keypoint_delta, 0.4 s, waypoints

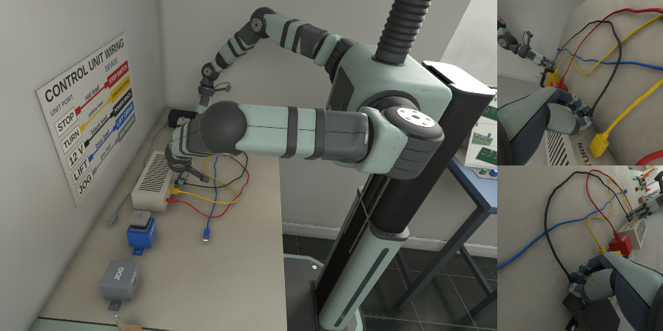R -120 626 1076, -18 93 31, -4 31 -95, 6, tips 14 30 104, 20 48 105, 6 50 105, -8 36 47. L -141 625 694, -23 97 0, -12 -3 -99, 4, tips 15 -32 104, 22 -49 106, 7 -49 105, -9 -36 47. Base. Camera 660, 7 61 79, 99 -11 0

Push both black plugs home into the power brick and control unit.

R497500499498501495498497507t500502500i500499500m499499499r500500500 L495500498501500504499499496t499498499i500501499m500501500r500500500 B500500500
